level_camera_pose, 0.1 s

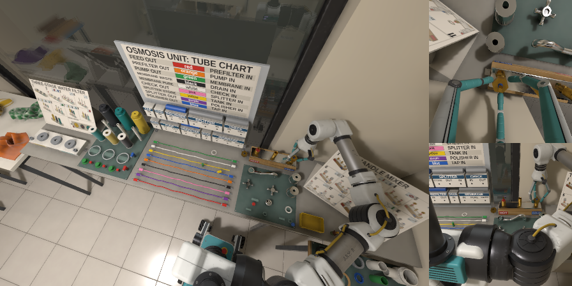R 443 887 426, 0 100 2, -83 -1 56, 41, tips 0 -26 200, 23 13 199, -23 13 200. Base. Camera 970, -1 86 51, 100 1 0
R611722356500600502417499556041t500500500i500500500m500500500 B500500500

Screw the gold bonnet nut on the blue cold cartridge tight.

R611722356500600503400501499045t500498500i502501500m498501500
